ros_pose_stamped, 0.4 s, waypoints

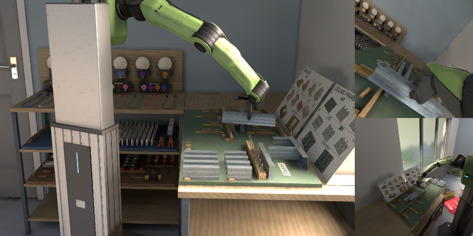R 276 -580 117, 31 11 -94, 89 32 33, 0, tips 15 39 123, 20 50 125, 5 51 124, -10 43 56. Base. Camera -1322 -1004 579, 87 42 -28, 43 -90 0
pose: {position: {x: 0.2759, y: -0.5796, z: 0.1169}, orientation: {x: 0.565, y: 0.808, z: 0.134, w: 0.099}}
gripper: {position: 0.0000}
thumb: {thumb_x: 0.0148, thumb_y: 0.0392, thumb_z: 0.1230}
index: {index_x: 0.0200, index_y: 0.0499, index_z: 0.1252}
middle: {middle_x: 0.0054, middle_y: 0.0512, middle_z: 0.1238}
ring: {ring_x: -0.0101, ring_y: 0.0430, ring_z: 0.0560}
base: {forward: 0.0000, left: 0.0000, turn_left: 0.000}

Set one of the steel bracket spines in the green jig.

pose: {position: {x: 0.3410, y: -0.6207, z: 0.1496}, orientation: {x: 0.613, y: 0.783, z: 0.022, w: 0.105}}
thumb: {thumb_x: 0.0205, thumb_y: 0.0617, thumb_z: 0.1133}
index: {index_x: 0.0200, index_y: 0.0359, index_z: 0.1192}
middle: {middle_x: 0.0050, middle_y: 0.0433, middle_z: 0.1190}
ring: {ring_x: -0.0100, ring_y: 0.0431, ring_z: 0.0561}
